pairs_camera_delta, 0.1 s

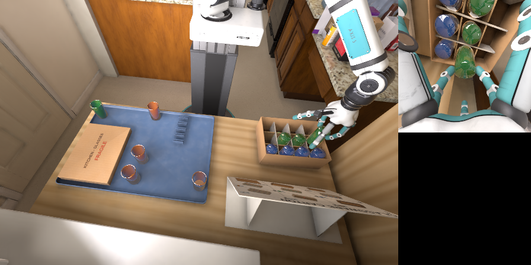R 499 -9 727, -1 56 83, 70 -58 41, 158, tips 0 -118 127, 111 -36 129, 19 26 153, -69 95 129, -28 -9 153. Base. Camera 1552, 2 -56 -83

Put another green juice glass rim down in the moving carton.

position x=+0 y=-1 z=+0 grip=-11 thumb thumb_x=+0 thumb_y=+0 thumb_z=+0 index index_x=+0 index_y=+0 index_z=+0 middle middle_x=-5 middle_y=-4 middle_z=-1 ring ring_x=+0 ring_y=+0 ring_z=-1 little little_x=+6 little_y=+3 little_z=-2 | base forward=+0 left=+0 turn_left=+0.0
